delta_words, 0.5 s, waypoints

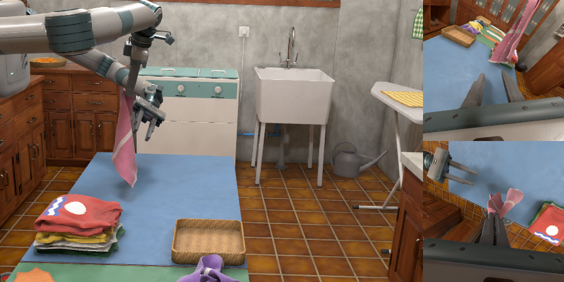R -250 315 1524, -26 93 26, 15 30 -94, 3. L -237 510 1706, -6 35 -93, -82 -56 -16, 42. Base. Camera 1476, 1 30 95, 100 -3 0

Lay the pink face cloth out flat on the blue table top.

R right 2 away 5 ccw 19 close 3 L left 1 up 5 near 11 tipnear 8 cw 13 tipright 20 B500500500
